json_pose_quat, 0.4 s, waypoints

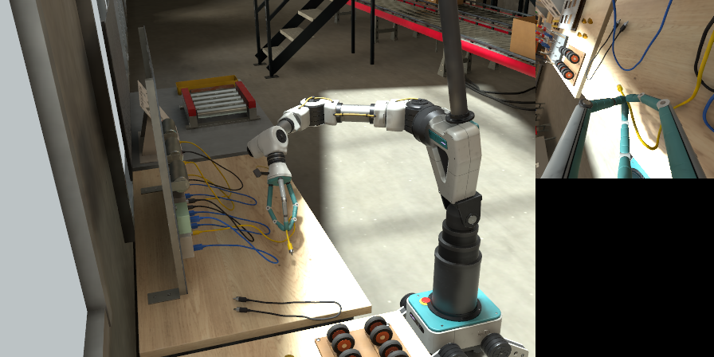R 651 70 93, 8 69 -72, -8 -71 -70, 0, tips 0 -3 201, 7 4 201, -6 4 202. Base. Camera 1006 1561 986, -18 -88 -43, -97 23 -7
{"arm": {"position": [0.651, 0.070, 0.093], "rotation": [0.376, -0.925, 0.053, -0.020], "gripper": 0.000, "thumb": [0.000, -0.003, 0.201], "index": [0.007, 0.004, 0.201], "middle": [-0.006, 0.004, 0.202]}, "base": [0.000, 0.000, 0.000]}

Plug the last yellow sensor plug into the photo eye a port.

{"arm": {"position": [0.650, 0.103, 0.064], "rotation": [0.384, -0.920, -0.079, 0.029], "gripper": 0.006, "thumb": [0.000, 0.008, 0.196], "index": [-0.008, -0.004, 0.195], "middle": [0.011, -0.005, 0.195]}}
